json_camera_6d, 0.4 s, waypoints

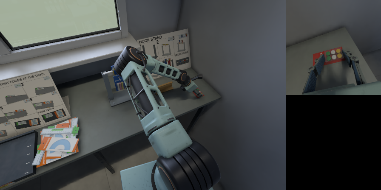R 376 -28 936, 64 28 71, 34 73 -59, 68. Base. Camera 732, 0 -64 -77
{"arm": {"position": [0.376, -0.028, 0.936], "rotation": [0.687, -0.622, -0.376, 0.336, 0.731, -0.594], "gripper": 0.068}, "base": [0.000, 0.000, 0.000]}

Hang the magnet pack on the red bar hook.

{"arm": {"position": [0.320, -0.040, 0.900], "rotation": [0.696, -0.563, -0.445, 0.329, 0.802, -0.499], "gripper": 0.065}, "base": [0.000, 0.000, 0.000]}
